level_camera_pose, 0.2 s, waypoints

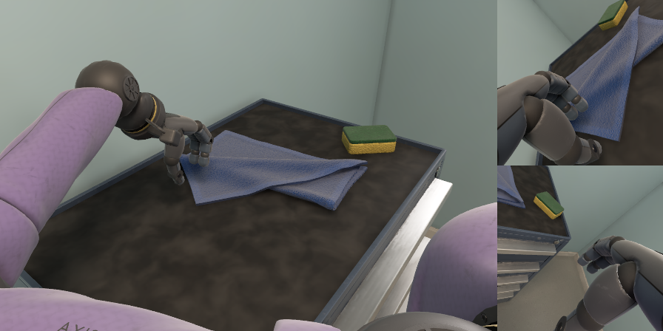R 440 246 426, 0 100 0, -11 0 99, 83, tips 17 -11 104, 26 92 107, 7 92 107. L -104 337 537, 4 100 7, -47 8 -88, 40, tips 17 -13 106, 26 -68 107, 7 -68 107. Camera 407, -1 53 85, 100 2 0
R610561356500600500489500599083t500500500i500500500m500500500 L474584384504600507453508412040t500500500i500500500m500500500

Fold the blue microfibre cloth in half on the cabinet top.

L475587385504600507453508412040t500501500
